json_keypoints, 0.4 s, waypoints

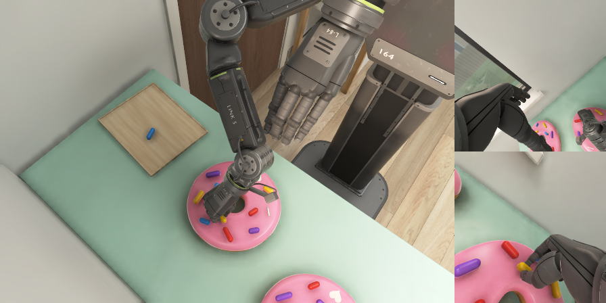R 578 -168 867, 0 0 -100, 96 -27 0, 3, tips 13 27 104, 14 48 106, 5 38 53, -8 35 47, -18 35 43. L 515 -90 1325, 0 0 -100, -100 0 0, 81, tips 13 10 103, 18 -89 104, 3 -90 105, -11 -90 102, -24 -88 86. Base. Camera 783 14 1683, -38 -31 -87, -63 77 1
{"right": {"points": [577.4, -167.7, 986.7, 566.4, -164.6, 866.7, 588.6, -170.7, 866.7], "thumb": [12.7, 27.4, 104.1], "index": [13.6, 48.0, 105.5], "middle": [5.3, 38.0, 53.1], "ring": [-8.4, 35.1, 47.2], "little": [-18.2, 35.0, 42.9]}, "left": {"points": [515.7, -90.0, 1444.5, 465.1, -89.8, 1324.6, 565.7, -89.8, 1324.4], "thumb": [12.6, 10.3, 103.3], "index": [17.7, -89.0, 104.3], "middle": [3.3, -89.5, 105.2], "ring": [-10.5, -90.1, 102.1], "little": [-23.7, -87.9, 85.7]}, "base": [0.0, 0.0, 0.000]}

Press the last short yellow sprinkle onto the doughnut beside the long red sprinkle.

{"right": {"points": [576.6, -167.9, 985.7, 567.1, -165.1, 865.7, 586.4, -170.5, 865.7], "thumb": [15.7, 39.4, 101.1], "index": [15.4, 36.5, 101.4], "middle": [5.3, 38.0, 52.9], "ring": [-8.4, 36.1, 46.3], "little": [-17.9, 35.0, 42.8]}, "left": {"points": [515.5, -89.8, 1444.7, 464.8, -89.7, 1324.8, 565.4, -89.6, 1324.5]}, "base": [-0.2, -0.2, 0.000]}
